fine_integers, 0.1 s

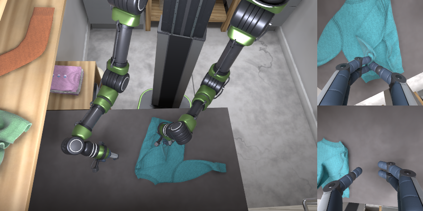R 563 -239 120, -2 21 -98, 10 -97 -21, 36, tips 0 -27 146, 12 26 147, -12 26 147. L 422 14 126, 4 6 -100, -52 -85 -7, 0, tips 0 6 144, 12 -7 146, -12 -7 146. Base. Camera 734 -39 1186, -42 -1 -91, -17 98 7
56283,-23921,12013,-29298,-1518,171,3566,0,-2703,14563,1151,2595,14672,-1152,2550,14690,42193,1442,12639,-29581,8309,-319,0,0,592,14359,1151,-701,14600,-1152,-695,14562,0,0,0

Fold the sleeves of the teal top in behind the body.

56282,-23928,12013,-29299,-1518,169,3581,0,-2692,14559,1152,2612,14669,-1152,2562,14684,40177,77,10879,-27921,10705,-967,34,0,-102,14055,1152,1,14298,-1152,-215,14315,2,5,0
